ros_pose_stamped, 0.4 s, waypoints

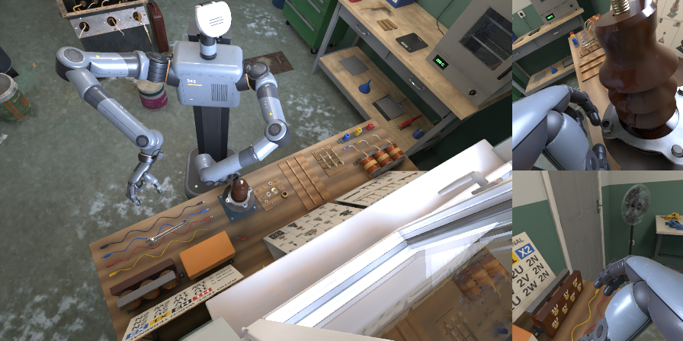R 577 -213 325, 55 34 -76, 52 -86 0, 72, tips 17 2 124, 28 91 125, 6 91 124, -13 40 66. L 418 108 125, 19 9 -98, 50 -86 1, 13, tips 17 -27 108, 26 -69 110, 6 -44 75, -13 -40 67. Base. Camera 987 65 1344, -46 13 -88, 4 99 12
right_pose: {position: {x: 0.5774, y: -0.2128, z: 0.3249}, orientation: {x: -0.905, y: -0.251, z: -0.330, w: 0.094}}
right_gripper: {position: 0.0718}
right_thumb: {thumb_x: 0.0165, thumb_y: 0.0024, thumb_z: 0.1237}
right_index: {index_x: 0.0276, index_y: 0.0906, index_z: 0.1246}
right_middle: {middle_x: 0.0056, middle_y: 0.0907, middle_z: 0.1243}
right_ring: {ring_x: -0.0131, ring_y: 0.0403, ring_z: 0.0664}
left_pose: {position: {x: 0.4185, y: 0.1080, z: 0.1252}, orientation: {x: -0.960, y: -0.260, z: -0.102, w: 0.022}}
left_gripper: {position: 0.0130}
left_thumb: {thumb_x: 0.0173, thumb_y: -0.0269, thumb_z: 0.1078}
left_index: {index_x: 0.0259, index_y: -0.0690, index_z: 0.1103}
left_middle: {middle_x: 0.0056, middle_y: -0.0439, middle_z: 0.0748}
left_ring: {ring_x: -0.0131, ring_y: -0.0403, ring_z: 0.0667}
base: {forward: 0.0000, left: 0.0000, turn_left: 0.000}

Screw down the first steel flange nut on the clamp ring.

right_pose: {position: {x: 0.5772, y: -0.2132, z: 0.3245}, orientation: {x: -0.905, y: -0.253, z: -0.329, w: 0.095}}
right_gripper: {position: 0.0709}
right_thumb: {thumb_x: 0.0166, thumb_y: 0.0027, thumb_z: 0.1237}
right_index: {index_x: 0.0272, index_y: 0.0905, index_z: 0.1245}
right_middle: {middle_x: 0.0056, middle_y: 0.0909, middle_z: 0.1244}
right_ring: {ring_x: -0.0134, ring_y: 0.0410, ring_z: 0.0656}
left_pose: {position: {x: 0.4384, y: 0.1163, z: 0.1249}, orientation: {x: -0.960, y: -0.260, z: -0.102, w: 0.021}}
left_gripper: {position: 0.0103}
left_thumb: {thumb_x: 0.0168, thumb_y: -0.0269, thumb_z: 0.1079}
left_index: {index_x: 0.0259, index_y: -0.0632, index_z: 0.1079}
left_middle: {middle_x: 0.0056, middle_y: -0.0439, middle_z: 0.0740}
left_ring: {ring_x: -0.0132, ring_y: -0.0404, ring_z: 0.0663}
